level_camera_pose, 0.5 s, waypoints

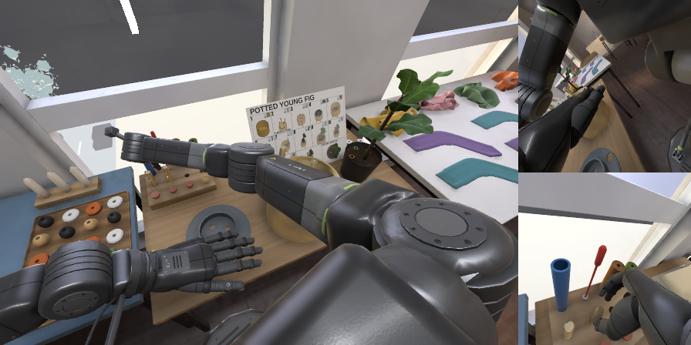R -328 560 527, -29 95 11, 38 1 93, 32, tips 15 23 124, 24 71 125, 7 70 125, -10 40 66, -22 39 60. L -82 467 120, 23 97 9, -91 24 -34, 29, tips 56 -104 74, 27 -143 97, 4 -153 102, -18 -145 97, -40 -123 85. Base. Head -38 48. Camera 687, 1 76 65, 100 -2 0
R418640382471595511538501593032t500500500i500500500m500500500r500500500l500500500 L480617280523597509409524466029t500500500i500500500m500500500r500500500l500500500 B500500500 E500500

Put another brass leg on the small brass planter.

R419641381471595511538501593029t500502500i500497500m500497500 L480617280522597509409524466030m499501501l500501501
